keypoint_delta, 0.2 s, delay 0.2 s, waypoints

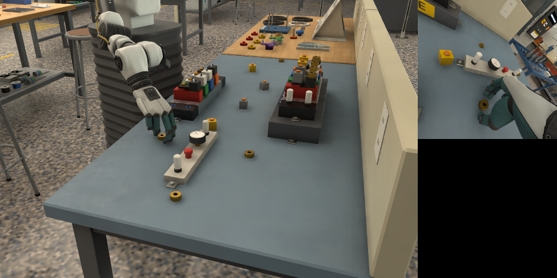R -135 465 930, 0 100 -1, 66 -1 -75, 39, tips 15 19 124, 24 74 126, 7 73 125, -10 41 66, -22 39 59. Base. Camera 479, 0 46 89, 100 1 0

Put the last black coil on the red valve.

R499500501507499494495499508t500505500i500496499m500495500l500500500 B500500500
